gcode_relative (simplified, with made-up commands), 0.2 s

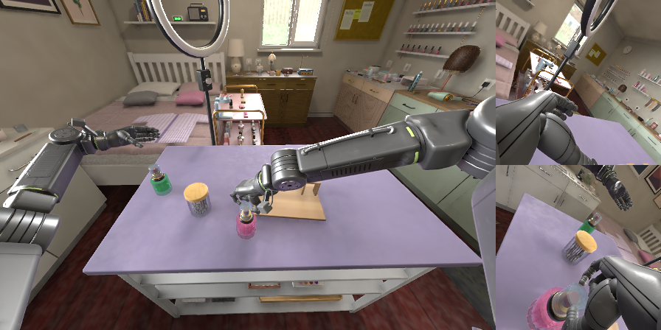R 459 7 123, -3 -1 -100, 56 83 -2, 20, tips 14 17 91, 15 62 92, 5 38 53, -9 36 47, -18 35 43. L 661 342 240, -9 -97 -22, -100 10 0, 81, tips 13 10 103, 17 -88 104, 3 -88 105, -11 -89 102, -23 -85 87. Base. Camera 160 4 521, 78 0 -62, 0 -100 0

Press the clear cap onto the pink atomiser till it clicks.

T1 G91 G1 X0.0 Y0.0 Z0.0 A0.0 B0.0 C0.0 S23.3
T1 M100 (thumb) 0.0 -5.8 1.0
T1 M100 (index) -0.1 5.5 1.1
